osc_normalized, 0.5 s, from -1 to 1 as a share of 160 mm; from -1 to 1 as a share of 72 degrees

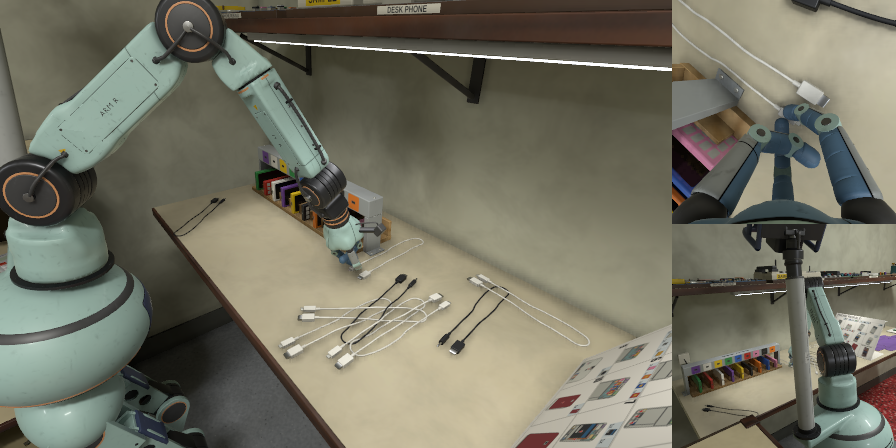R 517 -212 22, 40 4 -91, -91 -7 -41, 16, tips 0 29 102, 9 2 147, -10 3 148. Base. Camera 2 -806 536, 54 70 -46, 80 -60 1

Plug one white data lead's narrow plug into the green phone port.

[-0.262, 0.028, 0.164, 0.014, 0.003, -0.239, 0.69, 0.000, 0.000, 0.000, 0.000, 0.000, 0.000, 0.000, 0.000, 0.000, 0.000, 0.000, 0.000]
